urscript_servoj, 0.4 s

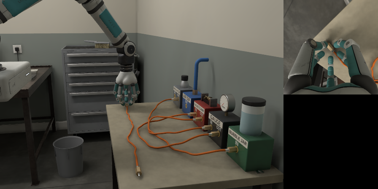R joints -30 47 92 3 40 123, 564 302 30, 0 3 -100, -9 -100 -3, 39, tips 0 -27 147, 26 -8 147, 16 22 147, -16 22 147, -26 -8 147. Torso joints 685. Base. Camera 410 -897 384, 18 95 -26, 98 -19 0
servoj([-0.5251, 0.8253, 1.6002, 0.0487, 0.6977, 2.1521])
rq_move(193)
set_thumb([0.000, -0.027, 0.147])
set_index([0.026, -0.008, 0.147])
set_middle([0.016, 0.022, 0.147])
set_ring([-0.016, 0.022, 0.147])
set_little([-0.026, -0.008, 0.147])
set_torso([0.685])
set_base([0.000, 0.000, 0.0000])

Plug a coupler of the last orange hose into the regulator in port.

servoj([-0.5263, 0.8481, 1.5936, 0.0503, 0.6781, 2.1512])
set_index([0.026, -0.009, 0.147])
set_little([-0.026, -0.009, 0.147])
set_base([0.000, 0.000, -0.0001])
